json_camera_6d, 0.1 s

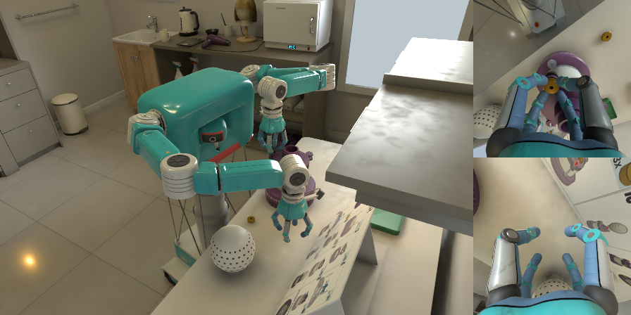R 160 213 973, 6 83 55, -43 52 -74, 54, tips 0 -33 123, 34 0 123, 0 34 123, -34 0 124. L 123 -33 1139, 6 83 55, 35 -53 77, 23, tips 0 18 122, 18 0 123, 0 -18 123, -17 0 123. Base. Camera 783, -6 -83 -55
{"right": {"position": [0.160, 0.213, 0.973], "rotation": [0.903, 0.187, -0.388, -0.425, 0.523, -0.739], "gripper": 0.054, "thumb": [0.000, -0.033, 0.123], "index": [0.034, 0.000, 0.123], "middle": [0.000, 0.034, 0.123], "ring": [-0.034, 0.000, 0.124]}, "left": {"position": [0.123, -0.033, 1.139], "rotation": [-0.935, -0.144, 0.323, 0.348, -0.532, 0.772], "gripper": 0.023, "thumb": [0.000, 0.018, 0.122], "index": [0.018, 0.000, 0.123], "middle": [0.000, -0.018, 0.123], "ring": [-0.017, 0.000, 0.123]}, "base": [0.000, 0.000, 0.000]}

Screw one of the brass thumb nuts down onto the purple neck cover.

{"right": {"position": [0.160, 0.212, 0.973], "rotation": [0.903, 0.186, -0.388, -0.425, 0.523, -0.739], "gripper": 0.045, "thumb": [0.000, -0.031, 0.122], "index": [0.030, 0.000, 0.122], "middle": [0.000, 0.030, 0.122], "ring": [-0.030, 0.000, 0.123]}, "left": {"position": [0.122, -0.059, 1.123], "rotation": [-0.944, -0.126, 0.305, 0.324, -0.530, 0.784], "gripper": 0.027, "thumb": [0.000, 0.020, 0.122], "index": [0.020, 0.000, 0.122], "middle": [0.000, -0.020, 0.122], "ring": [-0.020, 0.000, 0.123]}, "base": [0.000, 0.000, 0.000]}
